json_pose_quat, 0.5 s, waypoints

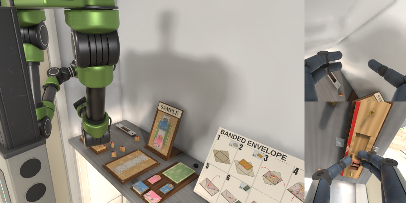R 352 262 52, -1 12 -99, -97 -22 -1, 14, tips 0 -16 145, 12 13 145, -12 18 147. L 474 365 377, 93 11 -35, 34 -63 70, 48, tips 0 33 129, 12 -32 131, -12 -32 131. Base. Camera -319 -789 727, 70 62 -36, 66 -75 0
{"right": {"position": [0.352, 0.262, 0.052], "rotation": [0.041, -0.781, 0.621, 0.042], "gripper": 0.014, "thumb": [0.000, -0.016, 0.145], "index": [0.012, 0.013, 0.145], "middle": [-0.012, 0.018, 0.147]}, "left": {"position": [0.474, 0.365, 0.377], "rotation": [0.204, 0.728, 0.381, 0.532], "gripper": 0.048, "thumb": [0.000, 0.033, 0.129], "index": [0.012, -0.032, 0.131], "middle": [-0.012, -0.032, 0.131]}, "base": [0.000, 0.000, 0.000]}

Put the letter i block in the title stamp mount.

{"right": {"position": [0.352, 0.265, 0.044], "rotation": [0.044, -0.774, 0.630, 0.041], "gripper": 0.000, "thumb": [0.000, -0.013, 0.145], "middle": [-0.012, 0.014, 0.145]}, "left": {"thumb": [0.000, 0.032, 0.129], "index": [0.012, -0.031, 0.130], "middle": [-0.012, -0.031, 0.130]}}
